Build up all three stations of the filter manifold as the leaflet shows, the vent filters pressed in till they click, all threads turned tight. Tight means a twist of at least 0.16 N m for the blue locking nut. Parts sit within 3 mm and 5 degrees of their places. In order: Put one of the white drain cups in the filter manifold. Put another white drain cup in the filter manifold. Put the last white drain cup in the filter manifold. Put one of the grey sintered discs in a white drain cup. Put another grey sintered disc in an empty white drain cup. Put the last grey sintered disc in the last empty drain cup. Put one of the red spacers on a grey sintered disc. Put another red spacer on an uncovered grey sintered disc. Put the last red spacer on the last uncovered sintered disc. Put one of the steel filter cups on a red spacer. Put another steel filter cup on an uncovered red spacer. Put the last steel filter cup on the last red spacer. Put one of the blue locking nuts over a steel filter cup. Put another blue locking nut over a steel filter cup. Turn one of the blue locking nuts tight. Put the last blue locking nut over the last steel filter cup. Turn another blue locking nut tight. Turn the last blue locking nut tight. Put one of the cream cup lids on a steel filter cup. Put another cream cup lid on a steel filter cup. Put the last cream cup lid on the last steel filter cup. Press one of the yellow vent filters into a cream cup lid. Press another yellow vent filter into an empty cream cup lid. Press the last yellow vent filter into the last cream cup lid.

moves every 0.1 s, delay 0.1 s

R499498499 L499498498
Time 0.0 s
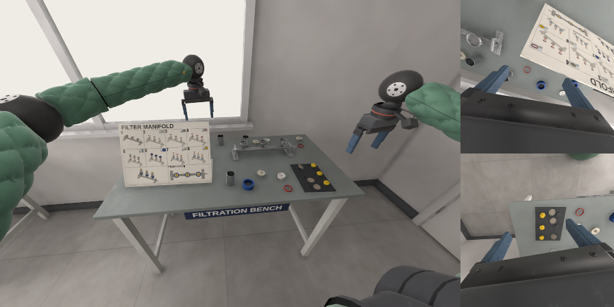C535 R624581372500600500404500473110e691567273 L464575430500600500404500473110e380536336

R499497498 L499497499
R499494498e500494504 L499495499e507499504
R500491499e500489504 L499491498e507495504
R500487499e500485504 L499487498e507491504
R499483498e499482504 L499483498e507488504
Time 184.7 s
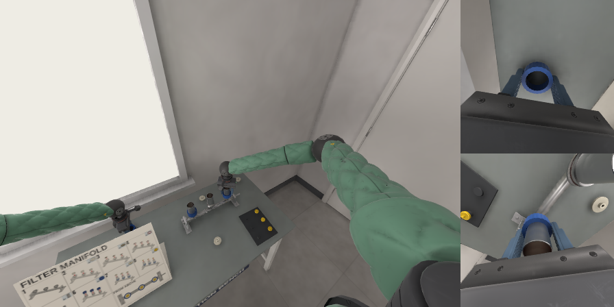C535 R497701418500600500404500527054e601584375 L356726369500600500546500411055e327585278

R501501498500553500500
R500501498500554501500e494512499
R500501498500555501500
R500501498500551501500e494512499
R500501499500543501511
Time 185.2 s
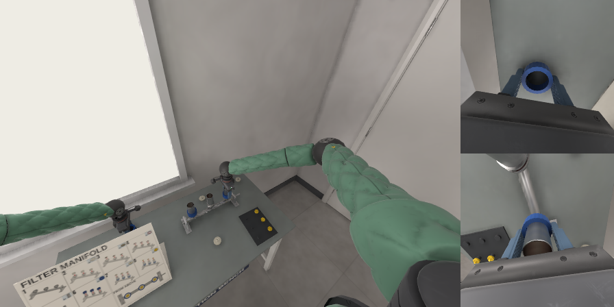C535 R497701418500600500460500592054e602587374 L356726370500600500546500411055e327585278

R500501499500514501500
R500501499500483500500
R500499499500462500500e489499504
R501497499500451501500
R501497499500446501500e491495504
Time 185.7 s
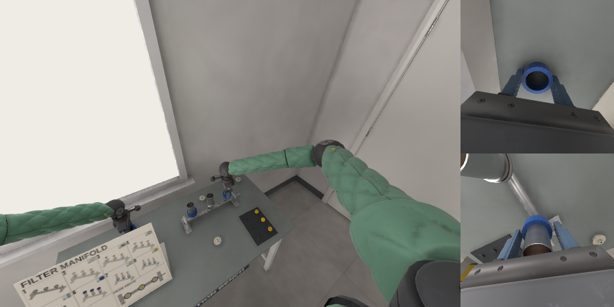C535 R497701418500600500457500590065e602587373 L356725369500600500546500411055e327585278

R502499498500445500500
R501498499500444500500e487496505
R501498500500444500500
R501498500500445500500e488498504
R502500499500445500500
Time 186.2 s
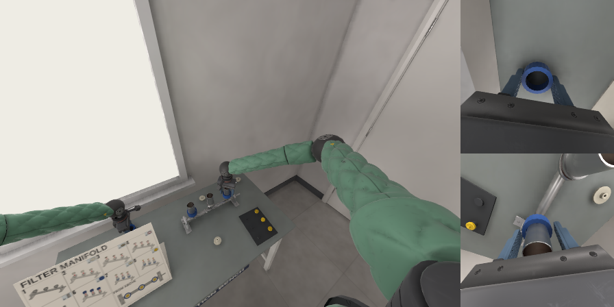C535 R497701418500600500402500518065e600583375 L356725369500600500546500411055e327585278

R501499499500445500500e488498504
R501499499500445500500
R501498499500445500500e490498503
R502499499500445500500
R501498499500445500500e489500503
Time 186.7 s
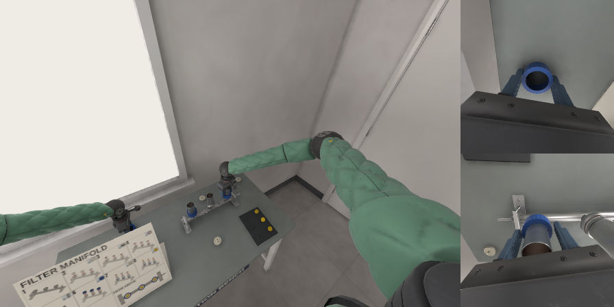C535 R497701417500600500444500417065e598579376 L356725369500600500546500411055e327585278

R502499499500445500500
R501498499500445500500e489499503
R501499499500445500500
R501498500500445500500e489500503
R502499499500445500500
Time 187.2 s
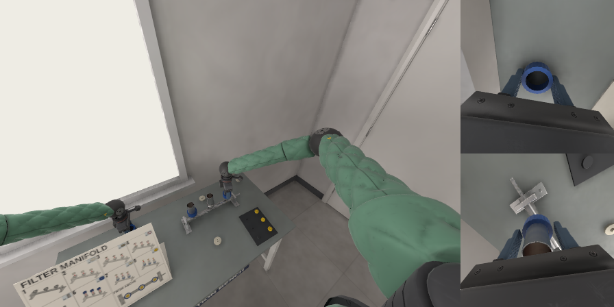C535 R497701418500600500533500406065e597577377 L356726369500600500546500411055e327585278

R501498499500444501500e489501503
R501499499500446501500
R501498499501445500500e489501503
R501499498501447500500
R501498499500454500500e491501502
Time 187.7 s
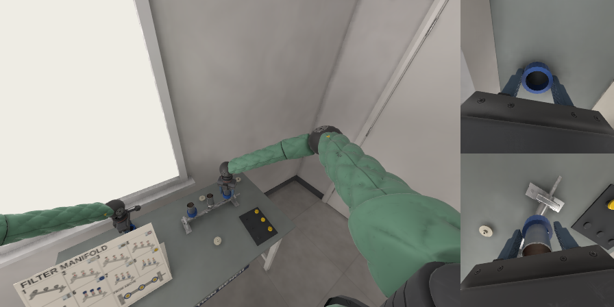C535 R497701417500600500600500491065e595574378 L356725369500600500546500411055e327585278

R502499500500468500483
R501499500500494500500
R501499499500521500500 L501498499
R501499499500539500500e494508500
R501499499500550500500
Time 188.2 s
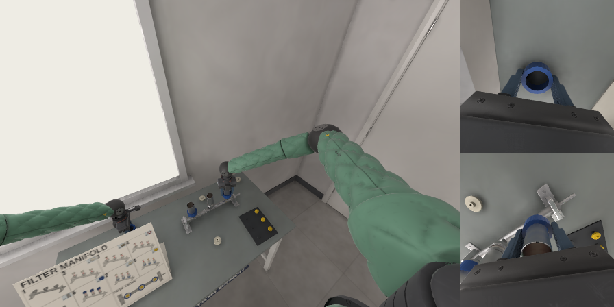C535 R497701418500600500599500513055e595574378 L356725369500600500546500411055e327585278

R501499499500554500500e494509500
R501499499500556500490
R501499499500555500500e495508500
R501499499500555500500
R501499499500555500500e494510500
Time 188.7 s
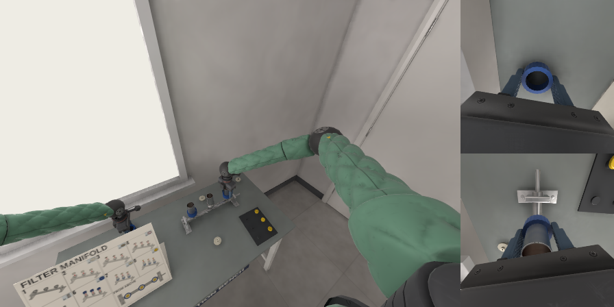C535 R497701418500600500556500417055e597577377 L356725369500600500546500411055e327585278

R500499499500555500500
R500499499500556500500e495512499
R500498499500556500500e494509500
R501498500500555500500
R501498500500555500500e496511499
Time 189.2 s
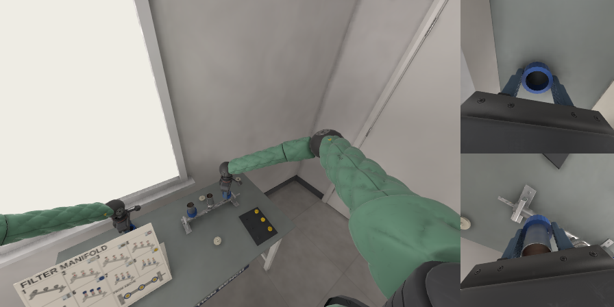C535 R497701417500600500466500406055e597579377 L356725369500600500546500411055e327585278

R501498500500555500500
R501498500500555500500e495512499
R501498500500555500500e494509500
R501498500500555500500
R501498500500556500500e495512499
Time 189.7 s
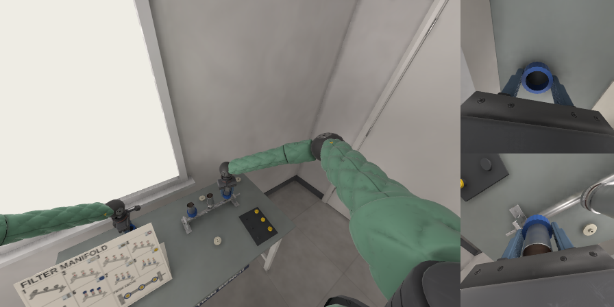C535 R497701417500600500400500493055e600583375 L356725369500600500546500411055e327585278

R501498500500555500500
R501498500500555500500e495510499
R501498500500555500500
R501498500500554500500e494511499
R502498500500554500500
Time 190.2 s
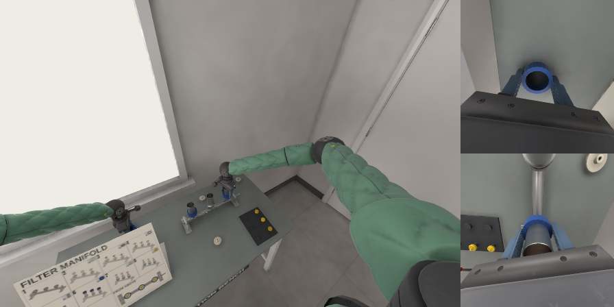C535 R497702417500600500435500576055e601586374 L356725369500600500546500411055e327585278

R502498500500545500500
R502498500500534500500e494508500
R502498500500519500500
hold
hold
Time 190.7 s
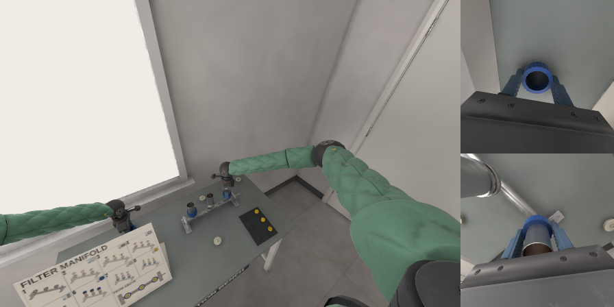C535 R497702417500600500502500600055e602589373 L356726369500600500546500411055e327585278

R502497499500487500510
R502497499500472500500
R502497500500459500500e490497504
R502498499500449500500
R501499499500446500500e487497505
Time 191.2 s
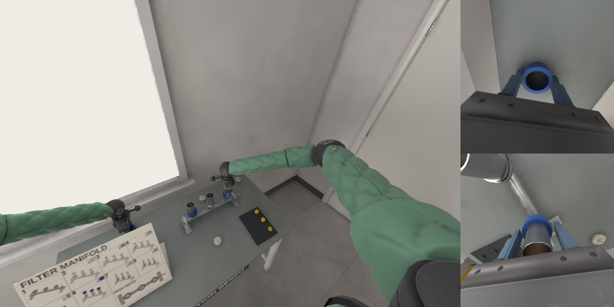C535 R497701417500600500466500594065e602587373 L356725369500600500546500411055e327585278

R501500498500445500500
R501498499500445500500e489497504
R501499499500446500500
R501498500500446500500e488498504
R501499499500445500500
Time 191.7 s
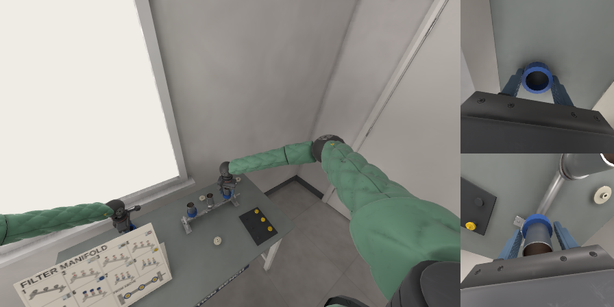C535 R497701418500600500402500518065e600583375 L356726369500600500546500411055e327585278

R501498499500444500500e488497504
R502499499500445500500
R501498500501445500500e488498504
R502499498500445500500
R501498499500445500500e490499503
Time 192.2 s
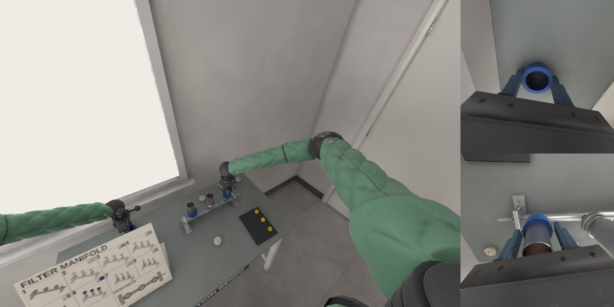C535 R497702418500600500435500424065e598580376 L356726369500600500546500411055e327585278

R502499499500445500500
R501498499500445500500e489500503
R501498499500444500500
R501498500500445500500e489500503
R501500499500446500500
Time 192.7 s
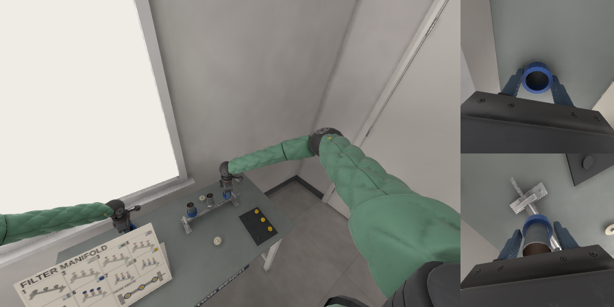C535 R497701418500600500534500406065e597577377 L356725369500600500546500411055e327585278

R500498499500445500500e488501503
R501498499500444500500
R501498499500446501500e491501502
R502500498500447501500
R501498499501456500500e491502502
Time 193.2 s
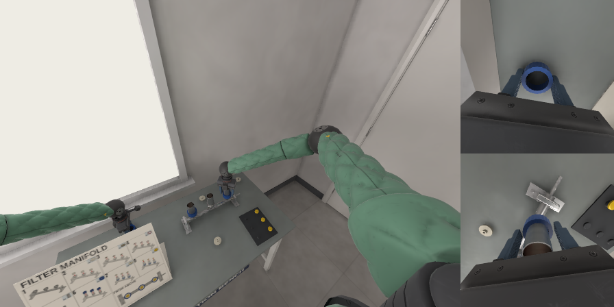C535 R497701417500600499598500481065e596575378 L356726369500600500546500411055e328585278

R502499499501469500483
R501498500500495500500
R502499500500520500500e492507501
R501499499500539500500
R501499499500550500500e494510500
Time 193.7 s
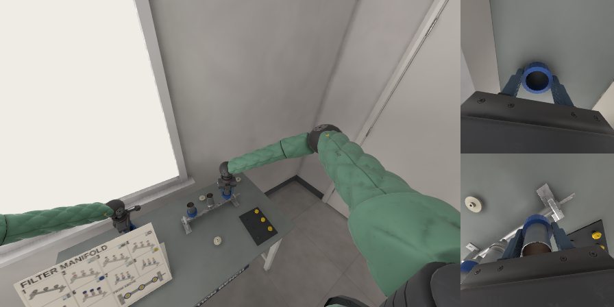C535 R497701418500600500600500505055e595575378 L356726369500600500546500411055e327585278

R501499499500554500500e495508500
R501499499500556500490
R501499499500556500500e494510500
R501498499500556500500
R501498499500555500500e494510500
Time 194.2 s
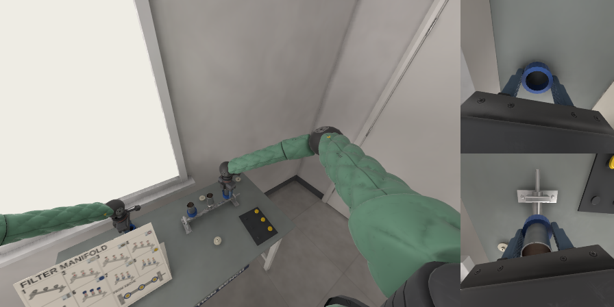C535 R497701418500600500564500423055e596576377 L356725369500600500546500411055e327585278

R501498499500554500500
R501498499500555500500e494510500
R501498500500556500500
R501498500500554500500e494510500
R501498500500556500500
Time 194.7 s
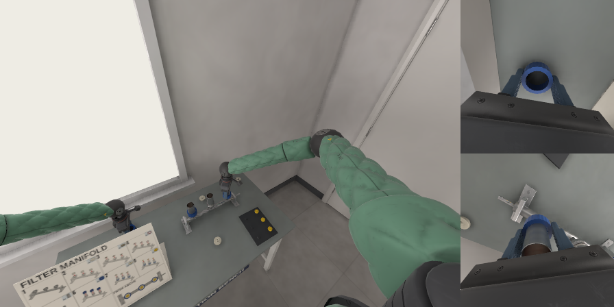C535 R497701417500600500467500406055e598579376 L356725369500600500546500411055e327585278

R501498500500556500500e494509500
R501498500500556500500
R501498500500555500500e495511499
R501498500500554500500
R501498500500556500500e495511499
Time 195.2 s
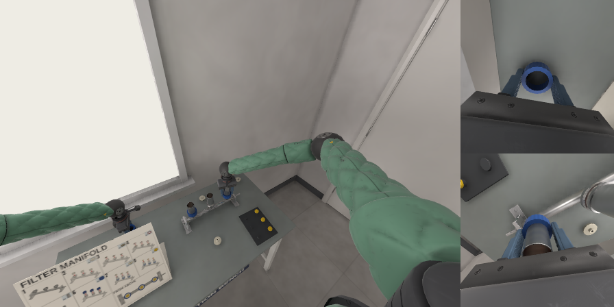C535 R497701417500600500402500482055e599582375 L356725369500600500546500411055e327585278

R501498500500555500500
R501498500500555500500e495510499
R501498500500555500500
R501497500500554500500e495511499
R501497500500554500500
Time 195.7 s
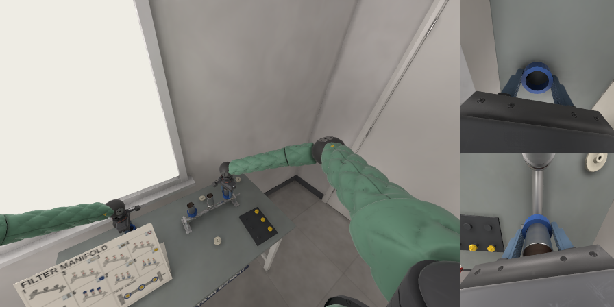C535 R497702417500600500435500576055e601586374 L356726369500600500546500411055e327585278

R501497500500546500500e493509500
R502497500500533500500
R501497500500518500500
R502497500500506500500
hold
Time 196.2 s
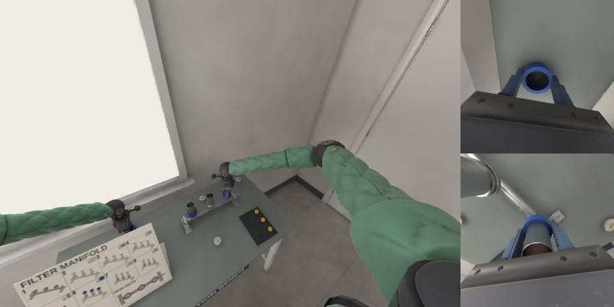C535 R497702417500600500502500600055e602589373 L356726369500600500546500411055e327585278

hold
R502497500500486500510
R502497499500472500500e489500504
R502497500500459500500
R501498499500449500500e488496505
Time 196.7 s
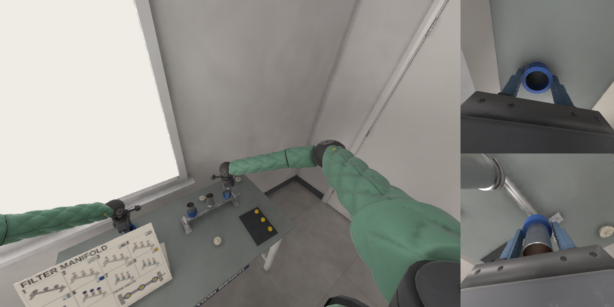C535 R497701417500600500483500599065e602588373 L356726369500600500546500411055e327585278

R501499498500446500500
R501499499500445500500e489497504
R501499499500445500500
R501499499500446500500e488498504
R501499499500445500500
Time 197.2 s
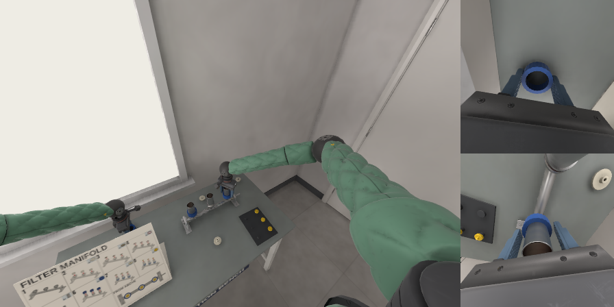C535 R497701418500600500407500538065e600584375 L356725369500600500546500411055e327585278

R501498499500445500500e488498504
R502499499500445500500
R501498500500444500500e490499503
R502499499500444500500
R501498499500445500500e489500503
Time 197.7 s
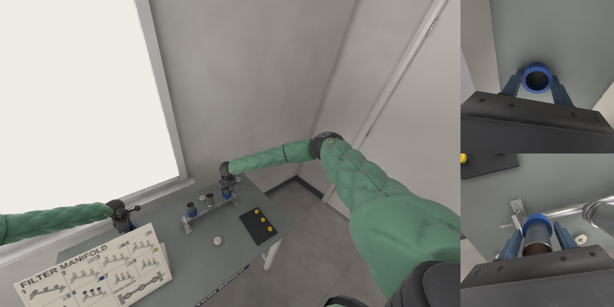C535 R497701418500600500421500439065e599580376 L356725369500600500546500411055e327585278

R501499499500445500500e487498504
R501498499500444500500
R502499499500444500500e489501503
R501498499501445500500
R501498499501445500500e489500503
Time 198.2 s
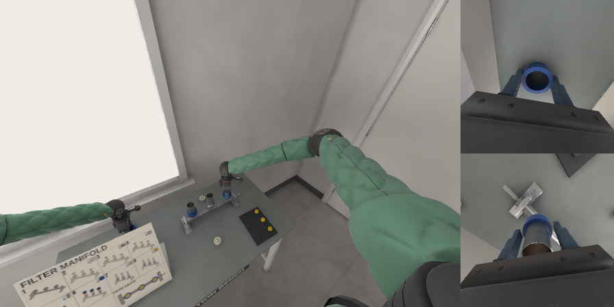C535 R497701418500600500523500403065e597577377 L356725369500600500546500411055e327585278

R501499498500444500500
R501498499500444500500e489501503
R501499499500445500500
R501498500500445500500e491501502
R502499499500447500500
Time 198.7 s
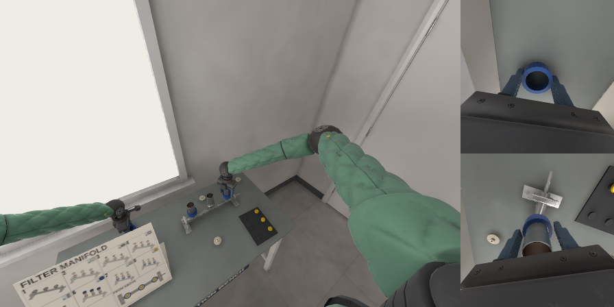C535 R497701418500600500592500461065e596575378 L356725369500600500546500411055e327585278

R501499499500456500500e490502502
R502499499500468500484
R501498500500495500500
R502499499500521500500e493507501
R501499499500539501500
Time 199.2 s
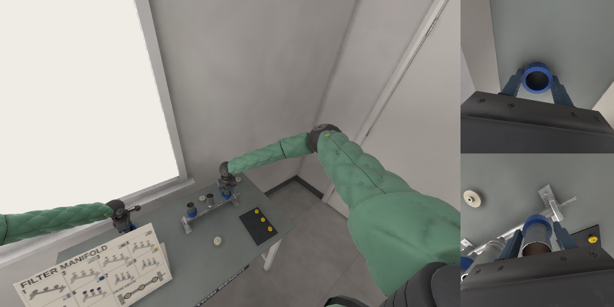C535 R497701418500600500597500524055e595574378 L356726369500600500546500411055e328585278

R501499499500550500500e494510500
R501499499500555500500
R501499499500556500490e494510500
R501498499500556500500
R501498499500555500500e495509500
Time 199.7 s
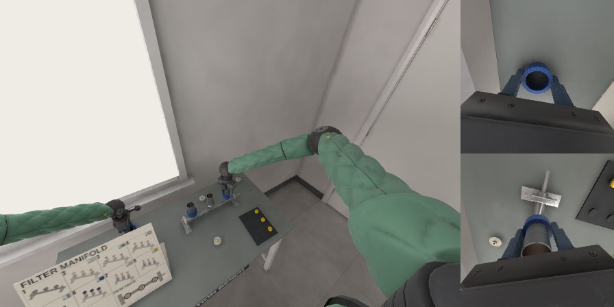C535 R497701418500600500572500430054e596576377 L356725369500600500546500411055e327585278

R501498499500555500500
R500498499500555500500e494509500
R500498499500556500500
R500498499500555500500e493511500
R500498500500555500500
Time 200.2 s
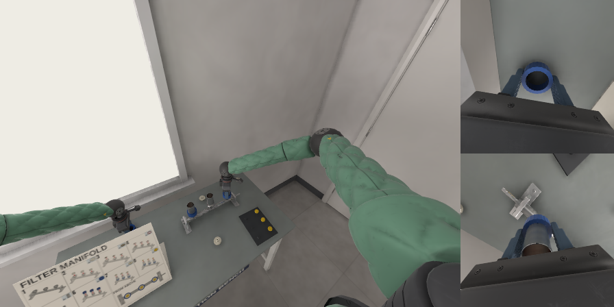C535 R497701417500600500486500401054e597578377 L356725369500600500546500411055e327585278

R501498500500554500500e496510499
R501498500501555500500
R501498500501556500500e494509500
R501498500501556500500
R501498500501554500500e494510500
